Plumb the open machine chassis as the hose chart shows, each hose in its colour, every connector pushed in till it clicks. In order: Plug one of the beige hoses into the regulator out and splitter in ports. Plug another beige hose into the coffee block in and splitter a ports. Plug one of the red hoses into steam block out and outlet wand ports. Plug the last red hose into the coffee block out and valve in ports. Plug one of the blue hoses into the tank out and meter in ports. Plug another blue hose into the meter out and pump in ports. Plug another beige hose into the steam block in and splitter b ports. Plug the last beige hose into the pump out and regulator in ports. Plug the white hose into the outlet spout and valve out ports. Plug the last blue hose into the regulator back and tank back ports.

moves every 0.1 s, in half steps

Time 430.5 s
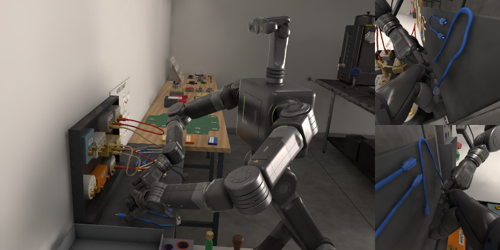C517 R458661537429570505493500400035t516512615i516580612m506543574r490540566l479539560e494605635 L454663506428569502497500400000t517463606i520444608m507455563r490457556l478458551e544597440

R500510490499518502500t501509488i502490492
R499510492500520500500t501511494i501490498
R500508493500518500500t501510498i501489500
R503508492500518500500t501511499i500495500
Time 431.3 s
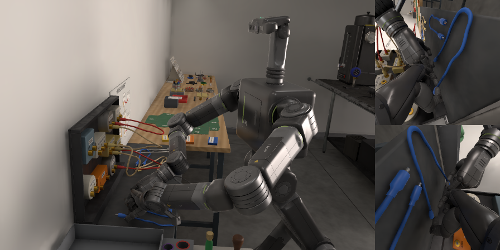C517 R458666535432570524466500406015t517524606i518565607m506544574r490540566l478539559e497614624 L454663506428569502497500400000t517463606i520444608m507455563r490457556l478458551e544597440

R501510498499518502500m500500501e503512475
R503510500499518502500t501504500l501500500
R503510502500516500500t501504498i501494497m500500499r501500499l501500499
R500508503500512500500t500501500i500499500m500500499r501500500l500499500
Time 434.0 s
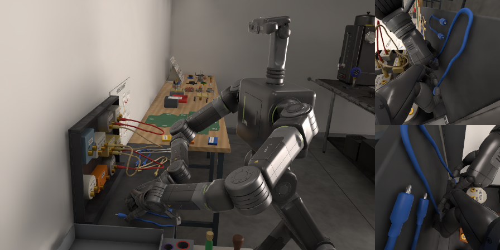C517 R458671535438569536449499414000t517536606i519556607m506544574r490540565l479539559e499619616 L454663506428569502497500400000t517463606i520444608m507455563r490457556l478458551e544597440

Rt502515492i503486492m500500497r500500497l501501497
R504500505m500500497r500500497
R504490505m500500497r500500497l500500498
R502476504502500501500i503486492m500500497r500500497l500500498
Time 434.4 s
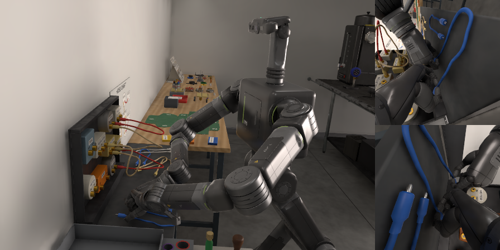C517 R458671535438570536449500414000t518538605i519555607m507544570r490540562l479540556e499619616 L454663506428569502497500400000t517463606i520444608m507455563r490457556l478458551e544597440

R499462502t502512493i503488493m500500497r500500497l500500498
R499466502t501507496i502492496m500500497l500501498
Rt501506497i501493497m500500497r500501497l500501498
Rm500500497l500501498
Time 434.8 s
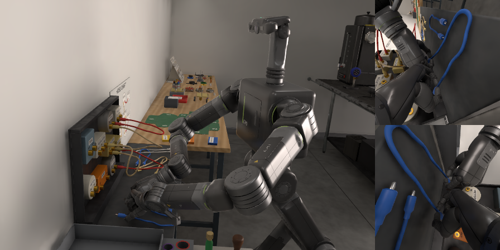C517 R458665535438569536450500414000t518537606i519555607m507544566r490540558l479541553e498618616 L454663506428569502497500400000t517463606i520444608m507455563r490457556l478458551e544597440

Rm500500497l500501498
Rm500501498r499501499
R503494502 L502494501
R503474502 L502482501
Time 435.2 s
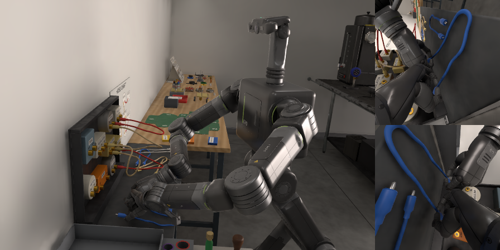C517 R458665535438569537449500414000t518537606i519555608m507545563r490542557l478542551e498618616 L454663506428569502497500400000t517463606i520444608m507455563r490457556l478458551e544597440

R503450502500498500500r500502499e485476504 L502464501
R504424501500494500500e477464511 L499444502
R509408502500488500500e474458518 L499432502
R517398500500480500500e475454524 L496422502
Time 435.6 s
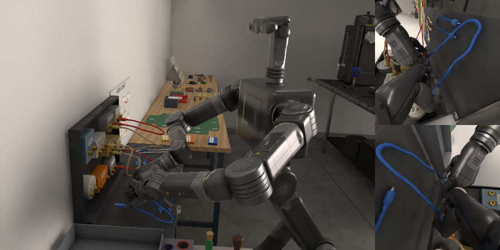C517 R459649535435569532455500411000t518537606i519555608m507545563r490543556l478542551e494611619 L453651506428569502497500400000t517463606i520444608m507455563r490457556l478458551e543589438

R522394501500476500500e475448527 L494416501
R524394501500474500500e478446526 L490414500
R522396501500474500500t501508496i502492496e480444527 L490416500
R503396502500472500500t501507497i502493497 L486414499
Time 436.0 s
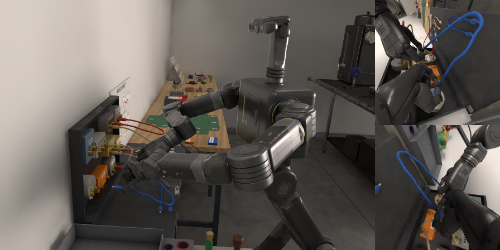C517 R463627534430569520473500404000t518537606i520555608m507545563r490543556l478542551e489600624 L451634506428569502497500400000t517463606i520444608m507455563r490457556l478458551e543579436

R480398503500472497500t501508496i502492496 L483416500
R460402503498474499500i500492496 L481416499e490462503
R448408504500476500500t500507496i499493496 L478416499
R439414505500478500500t500509495i500492495 L476422499
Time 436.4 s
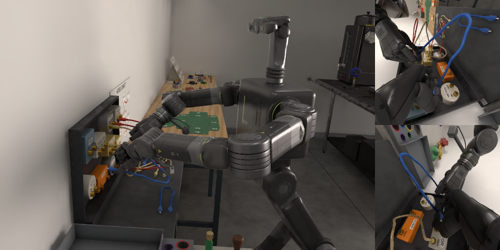C517 R454608534428569507491500400000t517536606i519555608m507545563r490543556l478542551e487587631 L447617505428569502497500400000t517463606i520444608m507455563r490457556l478458551e542572436

R439418505500482500500t501507496i502493496 L473432500500498500500
R448434504t501509496i502492496 L470450500
R459452502498496499500t501511495i502490495 L472466501
R477474501t500507496i500493496 L483484502
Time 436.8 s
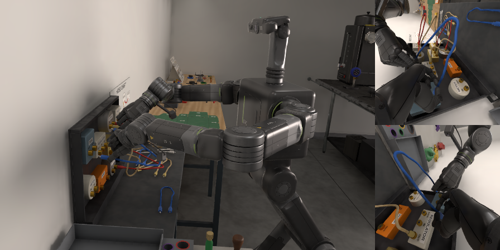C517 R443596534429570502497500400000t518537606i521555608m507545563r490543556l478542551e485579632 L441608505428569502498500400000t517463606i520444608m507455563r490457556l478458551e538569438

R494490501
R503496502 L502498501
Rt501508497
hold
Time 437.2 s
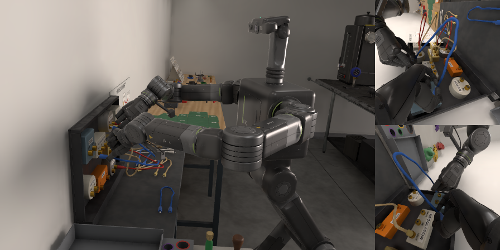C517 R443596534428570502497500400000t517537606i519555608m507545563r490543556l478542551e485578633 L440608505428569502498500400000t517463606i520444608m507455563r490457556l478458551e537569439

hold
hold
R502500501
hold
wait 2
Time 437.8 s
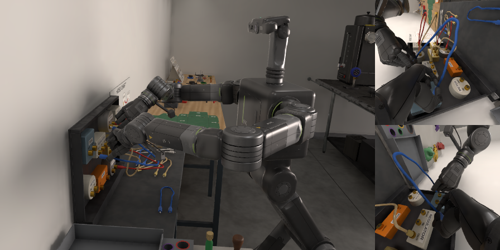C517 R443596534428570502497500400000t517537606i519555608m507545563r490543556l478542551e485578633 L440608505428569502498500400000t517463606i520444608m507455563r490457556l478458551e537569439

L497490500
L493484500
L490486500
L490492500
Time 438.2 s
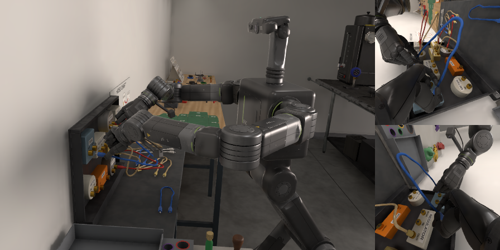C517 R443596534428570502497500400000t517537606i519555608m507545563r490543556l478542551e485578633 L438606505428569502498500400000t517463606i520444608m507455563r490457556l478458551e537568440

L492496501
L492498501498500499500
L493498500
L494496501
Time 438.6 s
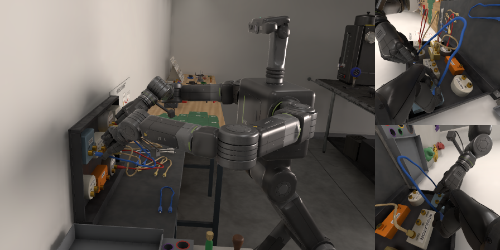C517 R443596534428570502497500400000t517537606i519555608m507545563r490543556l478542551e485578633 L437606505428570501498500400000t517463606i520444608m507455563r490457556l478458551e535569441

L494494501
L494494501t501490495i501510494
L494494501t501488494i501511494
L494492501502502501500t502487493i502512493
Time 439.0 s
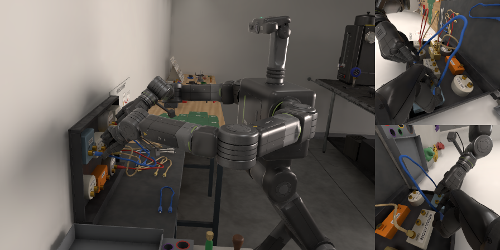C517 R443596534428570502497500400000t517537606i519555608m507545563r490543556l478542551e485578633 L436606505428570502498500400000t518463606i519444608m507455563r490457556l478458551e534569442

Lt502485491i502514491
Lt502484490i504515490
Li503515490
hold
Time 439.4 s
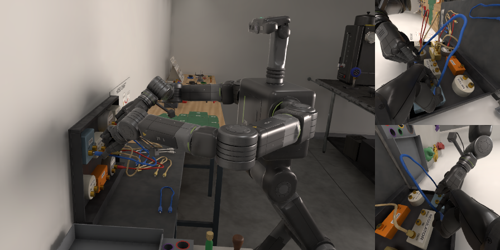C517 R443596534428570502497500400000t517537606i519555608m507545563r490543556l478542551e485578633 L436606505428570503497500400000t519463606i519444608m507455563r490457556l478458551e534569442

hold
hold
hold
hold
L496496499
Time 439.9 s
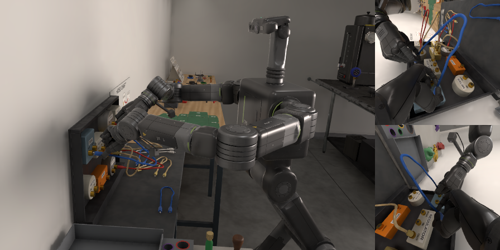C517 R443596534428570502497500400000t517537606i519555608m507545563r490543556l478542551e485578633 L436606505428570503497500400000t519462606i520444608m507455563r490457556l478458551e534569442

L486496499499498502500t501481488i503518488e491492508
L476496499t501480487i503519487
L467494498
L462494494500498503500t501480488
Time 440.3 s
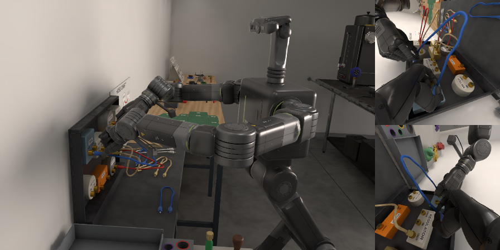C517 R444596534428570502497500400000t517537606i519555608m507545563r490543556l478542551e485578633 L435606505429570502496500400000t520461605i519444607m507455563r490457556l478458551e532569444

L464492491
L468490489
L480490490
L492492491
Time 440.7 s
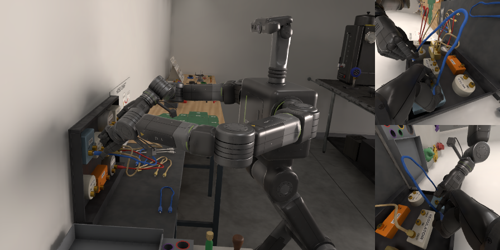C517 R444595534428570502497500400000t517537606i519555608m507545563r490543556l478542551e486578632 L434606506429570502496500400000t520461604i519444606m507455563r490457556l478458551e532569444

L493494492
R497500500 L492494494
hold
hold
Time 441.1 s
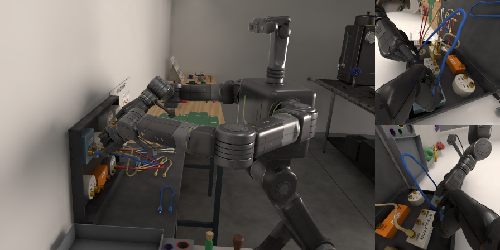C517 R443596534428570502497500400000t517537606i519555608m507545563r490543556l478542551e485578633 L434606505428570502497500400000t520460605i519444607m507455563r490457556l478458551e533569443

hold
L500496497t501483490
L507498500i503517490
L509498502t500484491
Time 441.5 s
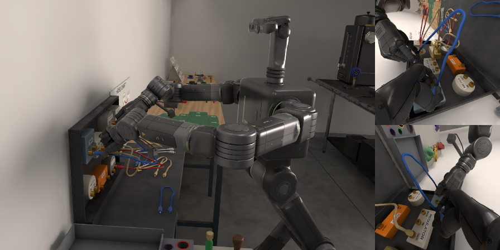C517 R443596534429570502497500400000t517537606i519555608m507545563r490543556l478542551e485578633 L435606505428569502497500400000t520461605i519444607m507455563r490457556l478458551e534569442

Lt500485491i503516490
Lt500488494i503513493m500500499
L506496502t499493496i501509495l500499499
Lt499494497i501508496
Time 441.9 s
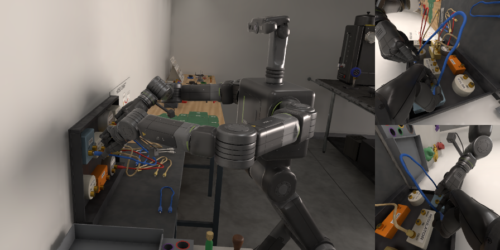C517 R443596534429570502497500400000t517537606i519555608m507545563r490543556l478542551e485578633 L435606505428569502498500400000t519461606i518444608m507455562r490457555l478458551e534568442

hold
Li502508496l501501500
hold
hold
hold
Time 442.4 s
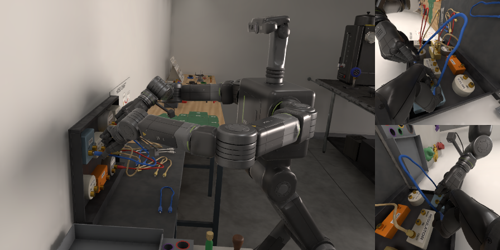C517 R443596534428570502497500400000t517537606i519555608m507545563r490543556l478542551e485578633 L435606505428569502498500400000t519462606i520444608m507455562r490457555l478458550e534569442

hold
Lt500491495i501510494m500500501
L502496501
L501496498t500490495
L498494496
L489496494
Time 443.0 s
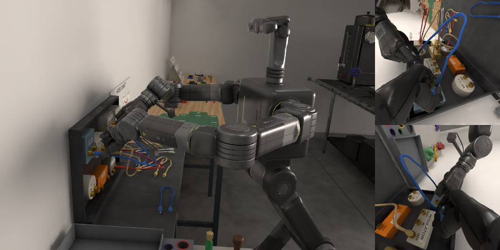C517 R443596534428570502497500400000t517537606i519555608m507545563r490543556l478542551e486578633 L435606505428569502498500400000t519462606i518444608m507455563r490457555l478458550e534569442

L479496495t500489494i502511494
L468496493t501487493i503513493
L460494493t501486492i503515492e480500520
L462494491t501484492i504516491
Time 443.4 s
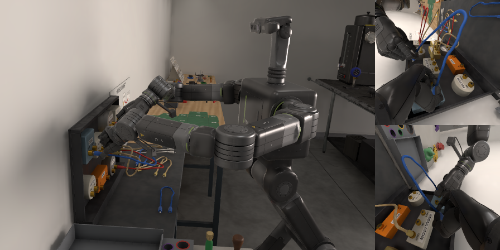C517 R444595534428570502497500400000t517537606i519555608m507545563r490543556l478542551e486578632 L434607505429570502497500400000t519461604i519444607m507455563r490457555l478458550e532570444

L467494491t501483491i504517490
L494502501500500500500i504518490
hold
Lt501483491
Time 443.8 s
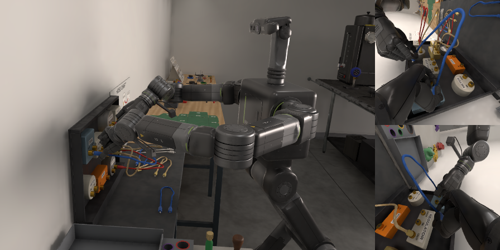C517 R443596534428570502497500400000t517537606i519555608m507545563r490543556l478542551e485579632 L434607505429570503496500400000t519461604i519444606m507455563r490457555l478458550e532570444

hold
hold
Lt501482490i504519489
hold
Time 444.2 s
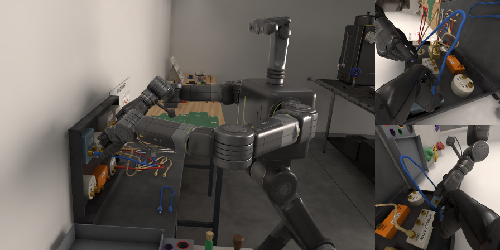C517 R443596534428570502497500400000t517537606i519555608m507545563r490543556l478542551e485579632 L434607505429570503496500400000t519461604i519444606m507455563r490457555l478458550e532570444

R499500502
hold
L493496500t501483491i504517490
L496496499t501484492i503517491
L498498499t501485492i503516491
L498498499t501485493
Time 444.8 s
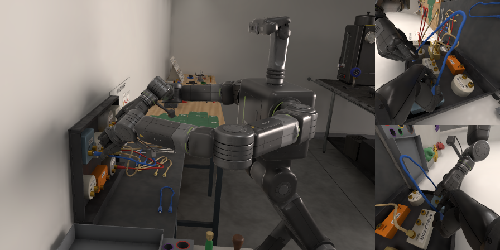C517 R443596534428570502497500400000t517537606i519555608m507545563r490543556l478542551e485579632 L434607505429570503496500400000t519461604i519444607m507455563r490457555l478458550e532570443

Li503515492
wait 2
Lt501486493
Lt500490495i502511494m500500502r500501502l500501501
Lt499501501i500500498m499501506r501504504l501502505
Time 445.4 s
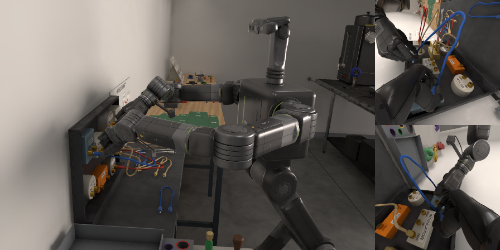C517 R443596534428570502497500400000t517537606i519555608m507545563r490543556l478542551e485579632 L434607505429570503496500400000t519461605i519444607m507455563r490457556l478459551e533570443

Lt498510501i498491500m500503508r500502508
Lt498512502i497489501m500501508r500501508l501501507
Lt499511502i498490501m500500506
Lt499504501i499497501
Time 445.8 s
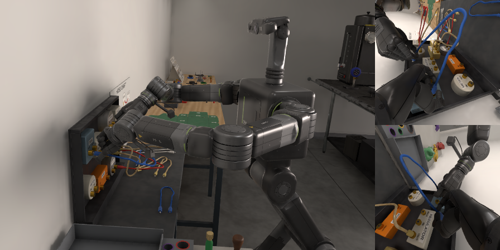C517 R443596534429570502497500400000t517537606i519555608m507545563r490543556l478542551e485579633 L433607505429570503496500400010t518471606i518435607m507457572r490460564l479461557e532570443

Lr500500501l500500501
R503498500 L504496501i500501500l500500501
R503512492 L507484500
R503528482 L513470500
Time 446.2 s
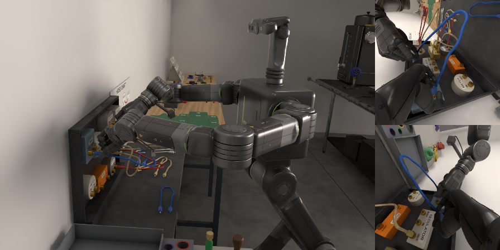C517 R443597534428570502497500400000t517537606i519555608m507545563r490543556l478542551e485579632 L434606505429570503496500400013t517473607i517433608m506457574r490460566l479461560e533569443

R503548470 L519460484503502502500
R504564461 L524456468508508506500
R505574454 L526466445513512512500
R504578451 L526482432516514515500e546540465
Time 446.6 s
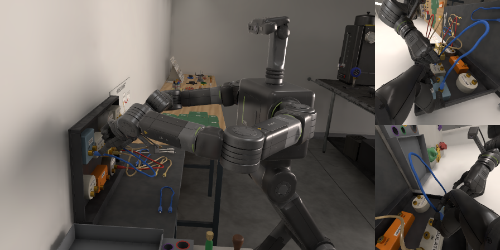C517 R443609526429570502497500400000t517537606i519555608m507545563r490543556l478542551e485586626 L438598499426567509491505400013t517473607i517433608m506457574r490460566l479461560e539571438

R503580450 L514510431518514516500
R503580450t502508496i502492496 L500530440520516517500
R500580453 L486552452521516515500
R497578453t501508496 L476562462521514515500
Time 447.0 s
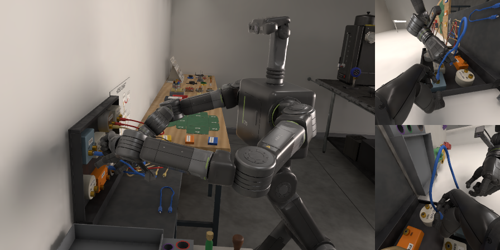C517 R443627515429570502497500400000t517537606i520555608m507545563r490543556l478542551e486596616 L438604486421556526480517404013t517473607i517433608m506457574r490460566l479461560e544584436

R496576455t501510495i501490494 L471564471518512513500
R494572458t502512494i501489493e513530452 L471562479514508511500e467562548
R491558466t502513493i500487492 L475554484507504508500e467548548
R485542476t502515492i501486491 L482544491502502504500e471530539
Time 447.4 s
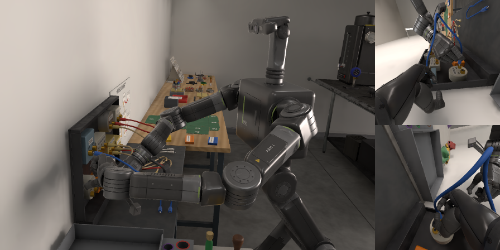C517 R441642506429570502497500400000t517537606i519555609m507545563r490543556l478542551e489602606 L432617481419546537472525407013t517473607i517433608m506457574r490460566l479461560e538596444

R488522489 L490524497
R495508496t502510495i502490494 L497508500
Rt501507496i501492495
hold
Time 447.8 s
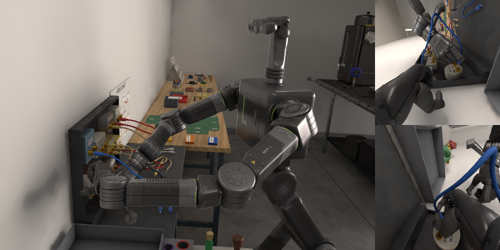C517 R440645504429570502497500400000t517537606i519555608m507545563r490543556l478542551e490604604 L431620480419546538471525408013t517473607i517433608m506457574r490460566l479461560e536598447

hold
hold
hold
R502496504
hold
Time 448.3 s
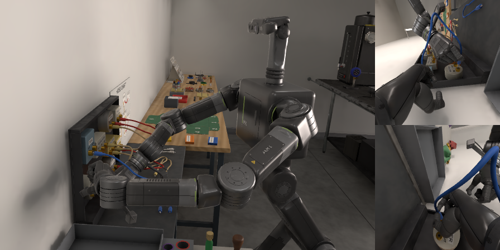C517 R440645504429570502497500400000t517536606i519555608m507545563r490543556l478542551e490604604 L431620480419546537471525407013t517473607i517433608m506457574r490460566l479461560e536598447

hold
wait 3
R498496503500500503500
R495496504
R490496503
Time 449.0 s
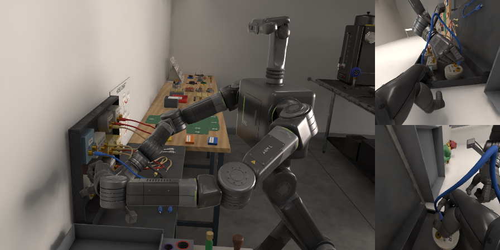C517 R439644504428569502497500400000t517536606i519555608m507545563r490543556l478542551e490604604 L431620480419546537471525407013t517473607i517433608m506457574r490460566l479461560e536598447

R488496503
R490496503
R493498502
R494498501
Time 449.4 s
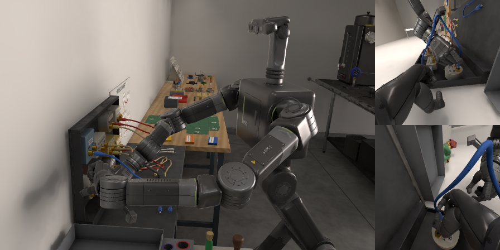C517 R437644504428569502497500400000t517536606i519555608m507545563r490543556l478542551e489603603 L431620480419546537471525407013t517473607i517433608m506457574r490460566l479461560e536598447

R496496502
R498494503
R495492504
R495492504t502509496
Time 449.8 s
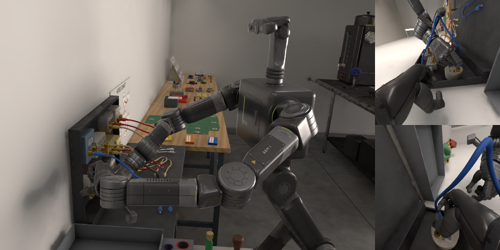C517 R436644504428569502497500400000t517536606i519555608m507545563r490543556l478542551e489602603 L431620480419546537471525407013t517473607i517433608m506457574r490460566l479461560e536598447

R495492504t501511495i502490494
Rt501512494i502489493
R496494505t502514493i503487492
Rt501515492i502486491
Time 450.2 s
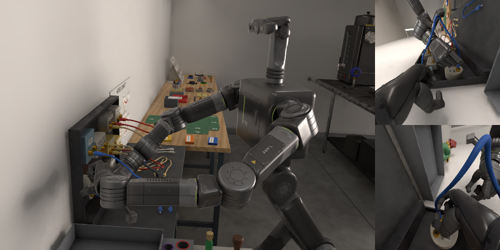C517 R436643505428569502497500400000t518536606i521554608m507545563r490543556l478542551e489602603 L431620480419546537471525407013t517473607i517433608m506457574r490460566l479461560e536598447

Rt501517491i501485490
hold
hold
hold
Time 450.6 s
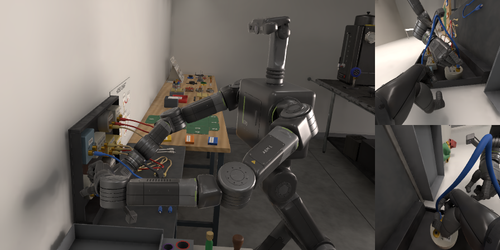C517 R436643504428569502497500400000t518537606i519555608m507545563r490543556l478542551e489602603 L431620480419546537471525407013t517473607i517433608m506457574r490460566l479461560e536598447

R495496504t502519489i503483488
R492498504t503520487i504481486
R483496510t503521487
R473496517500500500500
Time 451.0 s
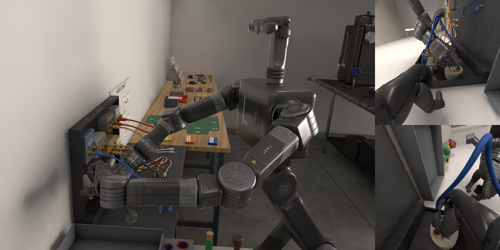C517 R436643504428569502498500400000t518537606i519554608m507545563r490543556l478542551e489602603 L431620480419546537471525407013t517473607i517433608m506457574r490460566l479461560e536598447

R465498524
R458498526
R463498523
R471496519
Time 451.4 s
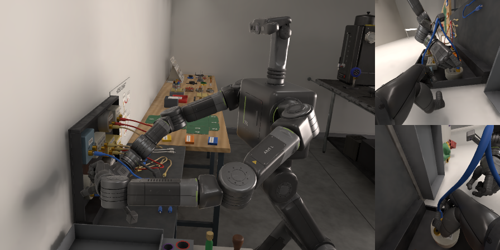C517 R433644505429570500499500400000t518539603i519554606m507545563r490543556l478542551e488601604 L431620480419546537471525407013t517473607i517433608m506457574r490460566l479461560e536598447

R486494509
R499494502t502517491i504482490
R502494501
hold
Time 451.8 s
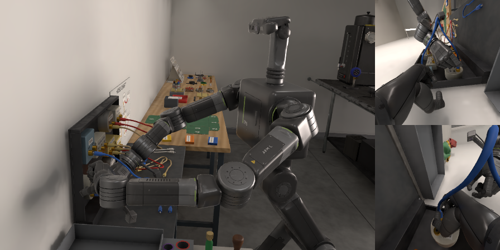C517 R433644505428569501498500400000t518539604i519554606m507545563r490543556l478542551e489602604 L430620480419546537471525408013t517473607i517433608m506457574r490460566l479461560e536598447

hold
hold
hold
L505478514498498499500t500499499i500501499
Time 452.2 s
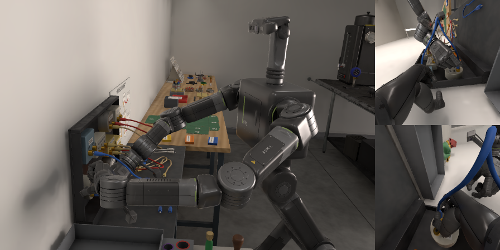C517 R433644505428569501498500400000t518539604i519554607m507545563r490543556l478542551e489602604 L431620480419546537471525408013t517473607i517433608m506457574r490460566l479461560e536598447

L508456526495496496500t501494498i501506498m500500498r500500499l500500498
R496496505 L514438538486492489500t500499500i500502500m500499500r500501500l501500500
L521434545478486486500t501494498i501506498m500500498r500500498l500500499
L523436549475482484500t500501501i499499501m500500501r500500501l500500501
